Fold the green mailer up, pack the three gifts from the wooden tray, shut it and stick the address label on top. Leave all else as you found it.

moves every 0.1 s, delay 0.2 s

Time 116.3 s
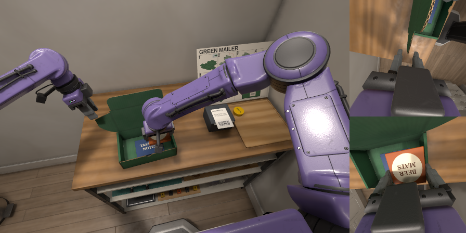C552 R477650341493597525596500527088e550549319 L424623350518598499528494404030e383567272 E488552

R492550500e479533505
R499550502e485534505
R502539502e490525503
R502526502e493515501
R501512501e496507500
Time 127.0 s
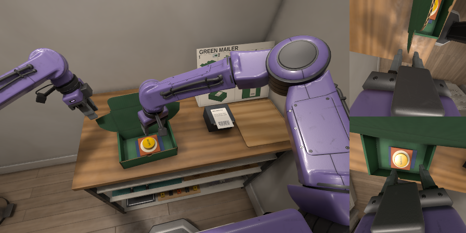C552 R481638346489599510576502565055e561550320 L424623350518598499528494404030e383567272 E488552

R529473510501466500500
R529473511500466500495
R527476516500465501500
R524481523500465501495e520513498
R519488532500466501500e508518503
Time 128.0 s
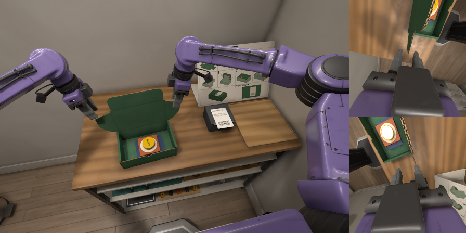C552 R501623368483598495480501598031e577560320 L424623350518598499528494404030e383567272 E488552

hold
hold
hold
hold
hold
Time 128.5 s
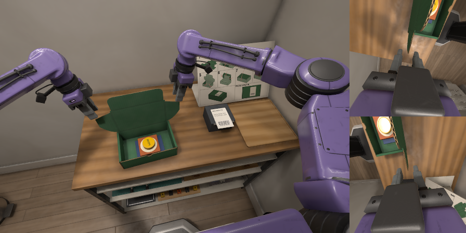C552 R502623372483598495472500596031e575561321 L424623350518598499528494404030e383567273 E488552

R500500498500501500500 L502500496503498501500
R500502496500502500494 L505500492505497501494
R498511496 L506508492505497501500
R497520497 L506518496
R495527498 L505527500
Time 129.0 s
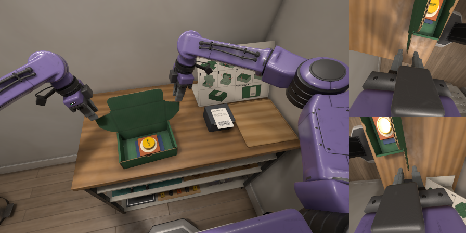C552 R502624371484599495473500596025e576562321 L425624348517598504531499405024e381567270 E488552

R495528500 L505528502
R496521500 L503521502
R498511499500500500476 L502511500500500500476
hold
hold
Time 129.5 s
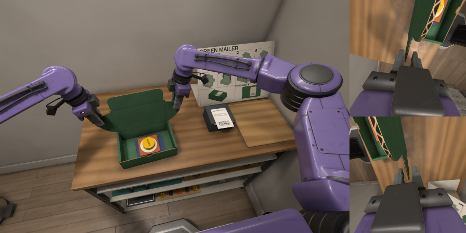C552 R500634370484599495473501596004e574565322 L427634348517598505531499405013e381571270 E488552

hold
R500500500500502500500e503502499 L501500500500499500500
R501500496500511500500e507499498 L502500497500490500500
R501500492500521500500e510495497 L504500493500480500500
R501500489500528500500e511490496 L506500490500472500500e494496491
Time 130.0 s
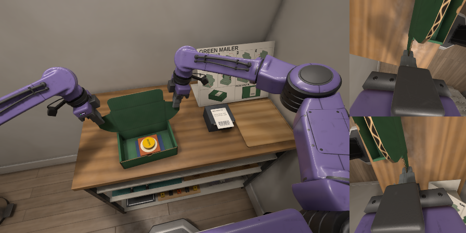C552 R500634370483599495477501597002e575566322 L427634348517598505534499406002e381570270 E488552

R500500488500530500500e510488496 L507500489500470500500e496496492
R498500488499531500500e507487496 L508500491499469500500e497495493
R497500488499531500500e503485496 L509500492499469500500
R496500488499531500500e500486497 L510500493499469500500
R495500488499530500500e498486497 L510500493499470500500
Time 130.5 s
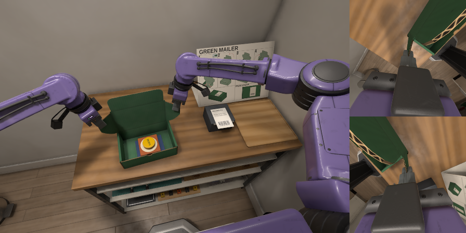C552 R500634365483598504523500597002e579560320 L430634344512598513572500431002e378568267 E488552

R494500488499530500500e495486498 L511500494499470500500
R493500489500530500500e492485498 L511500495499470500500
R492500489500530500500 L512501495500470500500
R491501489501530501500 L512501495501470500500
R491501489502530501500 L513501495502470500500
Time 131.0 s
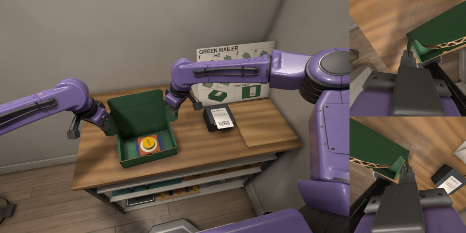C552 R498634360487598511565500576002e577554319 L434634341505598517596500472002e380564268 E488552

R490502489503530502500e485484497 L513502496503470500500e508491508
R490503489504529503500 L513503496505471500500
R491504489506528504500 L513504496508471500500
R492506487509526506500 L514506494511473500500
R494508485513524507500e482480493 L513509491516476500500e506494505
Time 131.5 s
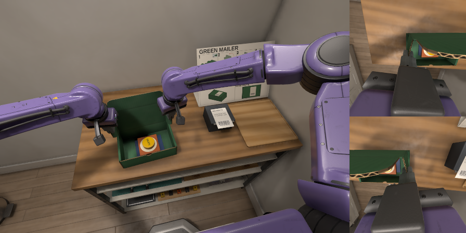C552 R494635355491597523593499538002e570545317 L440635339495597524598501518002e384559271 E488552

R498513483519517509500e483482493 L510513487521484503500e502500503
R502516482523509509500e483488495 L508516484525492505500e501506503
R504519483525502508500e483497499 L506518484526498507500e502511506
R505519485523500507520 L505518485524500507500
R503513490516498504500 L503512491516501505500
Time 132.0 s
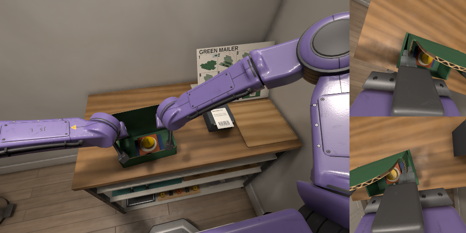C552 R493641349487583554599505516002e562538314 L444641334482583552592495540002e386559274 E488552

R503505494507497501500
R505489490501497500500 L501501500
R511477483497499501500
R523476485490501507500
R533484495482502513500
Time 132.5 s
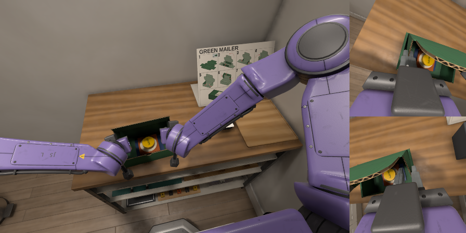C552 R496640343482575564598506521022e563537313 L445644331479575563592494538002e387562275 E488552

R535492504477502517500
R531495506475502519500
R520495504475502519500
R511493503476503519503e534504481
R504492504476503519500e533518489
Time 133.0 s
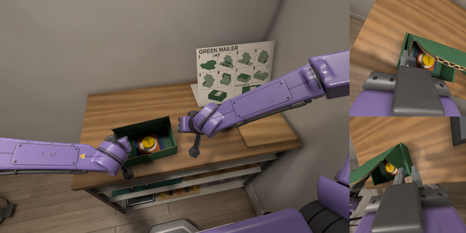C552 R508636342464585538593535511022e591537303 L445644331479575563592494538002e386562275 E488552

R501492504476503519500e540540494
R500492503476502519500
R500492501476502519505
R499491501476501519500 L500500500501500499500
R497491501476502519500
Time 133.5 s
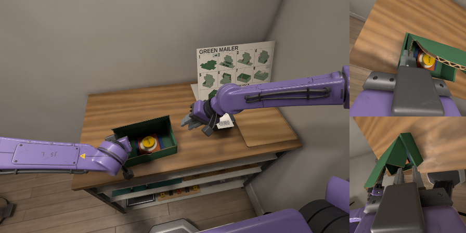C552 R510632344440580509579560488030e607552300 L445643331479575563592494538002e386561275 E488552

R496490501475502520500
R495490502475502520500
R495489503475502520500
R495488503476502519500
R494488502476503519500
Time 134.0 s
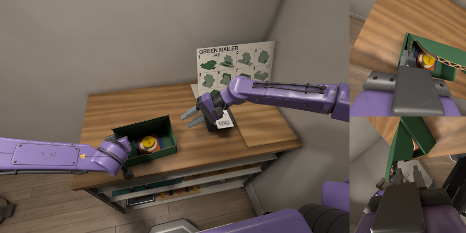C552 R508628345419557484558571460030e611566301 L445644331479575563592494538002e387562275 E488552

R493488502476503519500 L500500500
R491488501475503519500
R488487501475502519500
R483486499476502519500
R480486498477502518500
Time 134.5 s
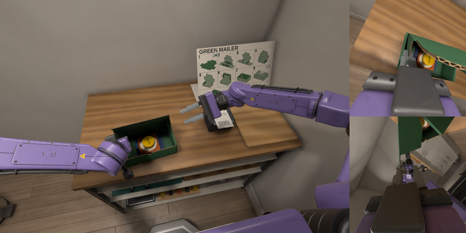C552 R505622346407522472535564432030e608574305 L445644331479575563592494538002e387562275 E488552

R485490497484502513500
hold
hold
R500500500
hold
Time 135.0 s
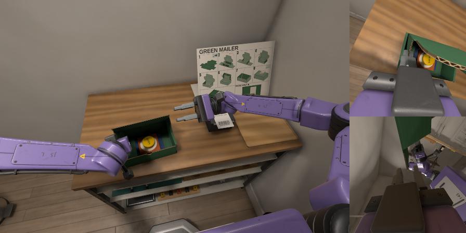C552 R500618345404499472523553418030e605580307 L445644331479575563592494538002e387562275 E488552

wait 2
R491500501500498499496
R482500502500497499500
R475500500
R475500496e487505509
R482500495
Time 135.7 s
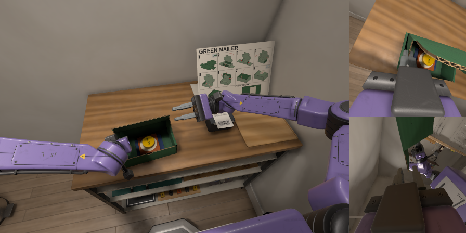C552 R496618346405500470526553419026e600580311 L445644331479575563592494538002e387562275 E488552

R490499496500500500474
hold
hold
R499500500
L501500501500500500518
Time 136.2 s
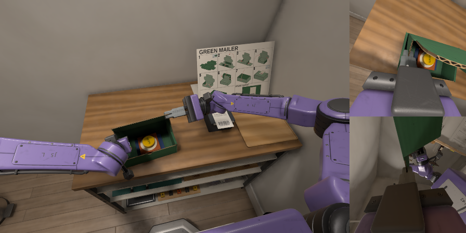C552 R490619344405500469526552419002e599581312 L445644331479575563592494538002e387562275 E488552

R499500500 L500500502
L499498502500501501500
L499487492
L497476481499503502500
L478474475496508503500
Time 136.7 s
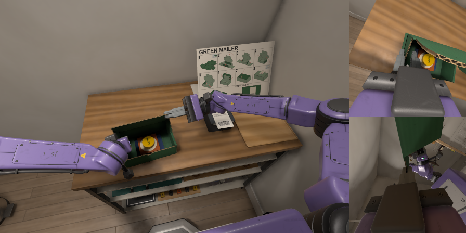C552 R490619345405500470526553419002e599581311 L445643331478575563592495538020e386561275 E488552

R500501498503500500500 L458480477493515504509e455499431
R501504494513500504500 L453484485489522506500e452507420
R502508490524500507500 L464482493487528507520
R503512488533500510500 L482478501486532508500
R505514489535500511500 L494476507485534509512
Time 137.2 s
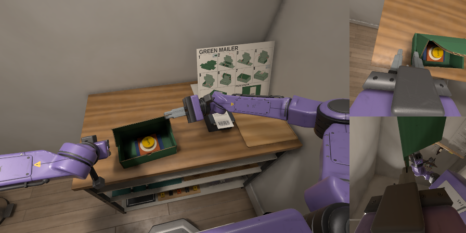C552 R491620343405500470523564427002e601582311 L432633323488581558599504514040e372559249 E488552

R505515491536500511500 L502476510485534509500
R504516492536500511500 L504477511485534509511
R503516493536500511500 L508478511485534509500e510483517
R503517493536500511500 L512479510484534509512e514482525
R502517496536500511500 L520482512484534509500e520481535
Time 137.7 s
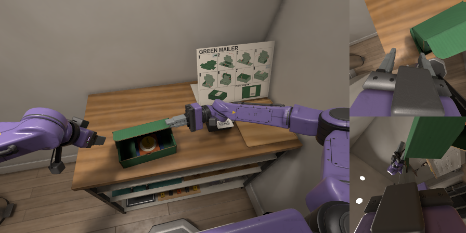C552 R492626338405500469509596472002e602588308 L431622327503592540590514460063e372554246 E488552

R501517497536500511500 L529486513484534509509e527480543
R501517499536500511500 L544493516486533508500e538482553
R500517500536500511500 L558499518486531508504e549486560
R500517502536500511500 L565506519488528507500e556493561
R500516503536500511500 L564512518489524506500e557502556
